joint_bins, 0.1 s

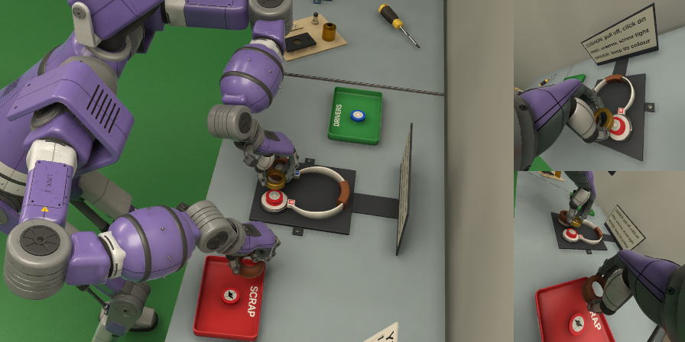R joints -26 99 42 126 87 -38 -2, 431 -245 82, 0 0 -100, 71 71 0, 48, tips 15 15 124, 24 79 125, 6 79 125, -10 43 56. L joints 125 9 -104 112 66 -105 141, 446 -13 83, 0 0 -100, -78 -63 0, 38, tips 15 -20 124, 25 -72 125, 6 -73 125, -10 -43 56. Torso joints 371. Base. Camera 556 -1113 1274, -9 68 -73, 99 17 3

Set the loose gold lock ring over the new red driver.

128 128 128 128 129 127 128 89 128 128 128 128 128 128 128 128 128 128 128 128 126 125 128 125 128 127 130 61 128 128 128 128 128 128 128 128 128 128 128 128 128 128 128 128
